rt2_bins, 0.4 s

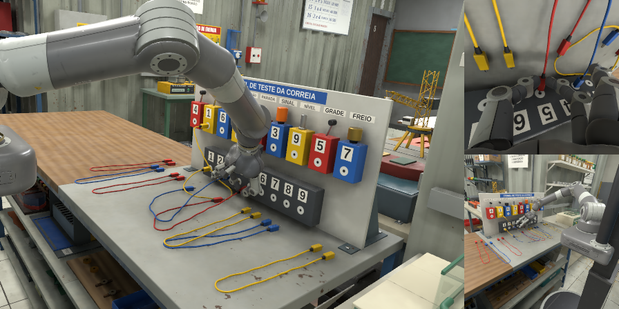R 747 -42 57, 33 37 -87, -14 93 34, 7, tips 0 -14 174, 30 95 176, 0 16 176, -30 96 176. Base. Camera -18 -828 467, 65 71 -27, 75 -65 9

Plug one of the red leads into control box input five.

0 133 126 133 128 128 128 255 128 128 128 128 128 128 128 128 128 128 128 128 128 128 128
